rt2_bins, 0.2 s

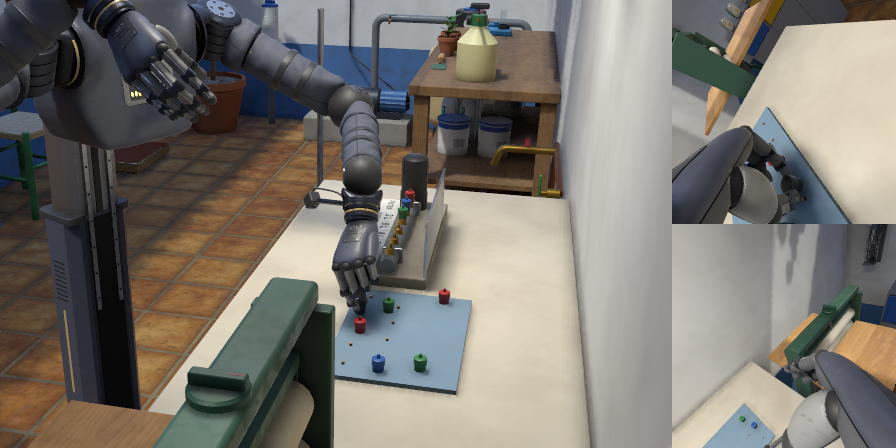R 528 -252 449, 43 61 -67, 76 -65 -11, 96, tips 15 -12 123, 21 106 124, 4 106 125, -13 107 122, -28 104 102. L 599 28 37, 26 7 -96, -25 97 0, 6, tips 15 -31 124, 17 -60 125, 7 -44 71, -10 -40 63, -21 -39 57. Base. Camera 1359 -1049 696, -56 74 -36, 80 61 1

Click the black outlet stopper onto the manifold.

0 128 128 128 128 128 128 0 128 128 128 128 128 128 128 128 128 128 128 128 128 128 128 124 140 148 128 128 133 255 128 128 128 128 128 128 128 128 127 128 128 127 128 128 127 128 128 128
